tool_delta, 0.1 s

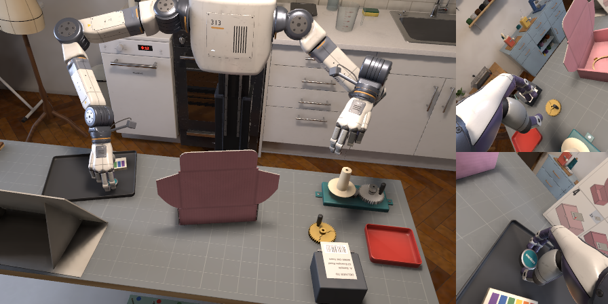R -373 923 956, 1 100 0, 14 0 -99, 40, tips 15 19 124, 24 73 126, 6 73 125, -10 40 66, -21 39 60. L 330 670 854, -5 100 -7, 53 9 84, 35, tips 16 -22 124, 24 -72 125, 7 -72 125, -10 -40 66, -22 -39 59. Base. Camera 1802, 2 63 77, 100 -2 0

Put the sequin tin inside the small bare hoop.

R500500500500500500483t500498500i500494500m500501500r500500500l500500500 L500500500500500500499t500500500i500500500m500500500r500500499l501500499 B500500500
